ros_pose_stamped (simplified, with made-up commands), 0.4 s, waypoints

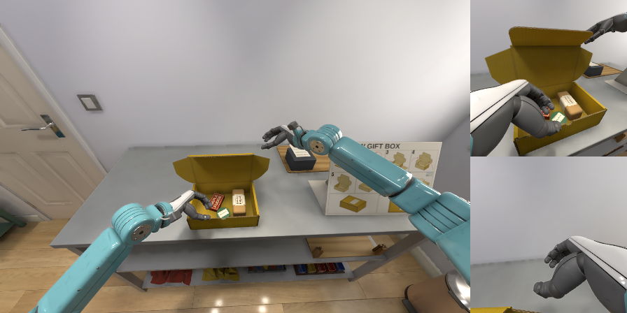R 635 -150 254, 25 74 -63, 96 -29 5, 44, tips 15 17 125, 21 76 125, 4 76 125. L 424 73 126, 0 -68 -74, -100 -1 0, 26, tips 15 -27 124, 21 -67 125, 4 -67 125. Base. Camera 129 -5 602, 77 -4 -63, -5 -100 0
right_pose: {position: {x: 0.6352, y: -0.1501, z: 0.2537}, orientation: {x: -0.719, y: -0.545, z: -0.359, w: 0.241}}
right_gripper: {position: 0.0438}
right_thumb: {thumb_x: 0.0150, thumb_y: 0.0175, thumb_z: 0.1246}
right_index: {index_x: 0.0209, index_y: 0.0762, index_z: 0.1252}
right_middle: {middle_x: 0.0042, middle_y: 0.0762, middle_z: 0.1252}
left_pose: {position: {x: 0.4236, y: 0.0732, z: 0.1262}, orientation: {x: 0.662, y: -0.656, z: 0.256, w: 0.256}}
left_gripper: {position: 0.0256}
left_thumb: {thumb_x: 0.0151, thumb_y: -0.0266, thumb_z: 0.1245}
left_index: {index_x: 0.0213, index_y: -0.0671, index_z: 0.1254}
left_middle: {middle_x: 0.0045, middle_y: -0.0672, middle_z: 0.1253}
base: {forward: 0.0000, left: 0.0000, turn_left: 0.000}

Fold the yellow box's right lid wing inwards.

right_pose: {position: {x: 0.6472, y: -0.1888, z: 0.2381}, orientation: {x: -0.725, y: -0.523, z: -0.376, w: 0.246}}
right_thumb: {thumb_x: 0.0148, thumb_y: 0.0174, thumb_z: 0.1247}
right_index: {index_x: 0.0212, index_y: 0.0759, index_z: 0.1253}
right_middle: {middle_x: 0.0037, middle_y: 0.0763, middle_z: 0.1253}
left_pose: {position: {x: 0.4237, y: -0.0105, z: 0.0961}, orientation: {x: 0.668, y: -0.668, z: 0.232, w: 0.232}}
left_gripper: {position: 0.0257}
left_thumb: {thumb_x: 0.0155, thumb_y: -0.0266, thumb_z: 0.1242}
left_index: {index_x: 0.0218, index_y: -0.0668, index_z: 0.1254}
left_middle: {middle_x: 0.0049, middle_y: -0.0672, middle_z: 0.1252}
base: {forward: 0.0000, left: -0.0002, turn_left: 0.000}
